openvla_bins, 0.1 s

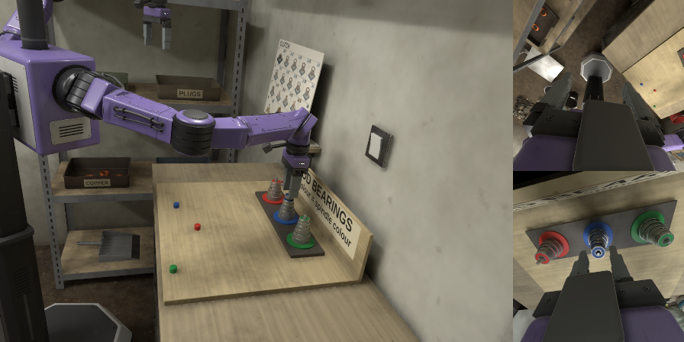R 103 57 1130, -11 91 41, 26 42 -87, 41. L -364 -465 1368, -11 91 40, 78 33 -54, 94. Base. Camera 1481, 11 -91 -40

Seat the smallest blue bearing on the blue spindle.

128 128 128 128 128 128 42 128 128 128 128 128 128 255 128 128 128
